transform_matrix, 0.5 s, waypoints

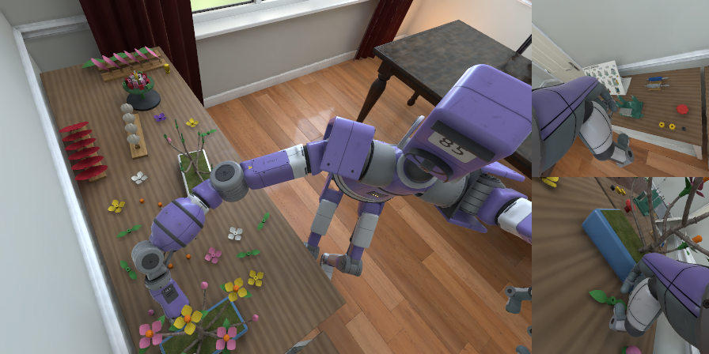R 539 -508 18, 26 -7 -96, 44 90 5, 9, tips 17 30 107, 18 64 108, 6 43 74, -10 40 66. L 456 72 507, 0 0 -100, -100 0 0, 26, tips 16 -18 107, 16 -75 107, 6 -43 74, -10 -40 66. Base. Camera 601 -315 923, -56 -7 -83, -27 96 11
right matrix: -0.862 0.437 0.257 0.539 0.433 0.898 -0.074 -0.508 -0.263 0.047 -0.964 0.018; gripper: 0.009; thumb: 0.017 0.030 0.107; index: 0.018 0.064 0.108; middle: 0.006 0.043 0.074; ring: -0.010 0.040 0.066
left matrix: 0.000 -1.000 0.000 0.456 -1.000 0.000 0.000 0.072 0.000 0.000 -1.000 0.507; gripper: 0.026; thumb: 0.016 -0.018 0.107; index: 0.016 -0.075 0.107; middle: 0.006 -0.043 0.074; ring: -0.010 -0.040 0.066
base: 0.000 0.000 0.000

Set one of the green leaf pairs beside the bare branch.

right matrix: -0.862 0.437 0.257 0.539 0.433 0.898 -0.074 -0.507 -0.263 0.048 -0.964 -0.001; thumb: 0.018 0.030 0.107; index: 0.017 0.064 0.108; ring: -0.010 0.040 0.067
